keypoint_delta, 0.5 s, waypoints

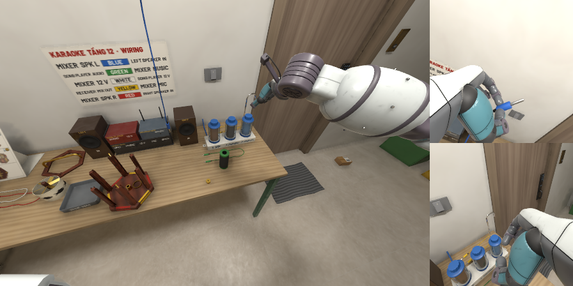R 178 310 554, -44 82 36, 64 0 77, 15, tips 24 34 133, 26 82 135, 8 55 93. L -168 -77 559, 62 59 52, 64 -1 -76, 0, tips 24 -43 132, 29 -70 135, 9 -56 79. Base. Head 0 45. Camera 743, 0 71 71, 100 0 0

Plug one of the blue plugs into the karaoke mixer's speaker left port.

R500499500497500497503500504i500500500m500500500 L500499499502499498496499505t503486494i501514492m500500500 B500500500 E500500
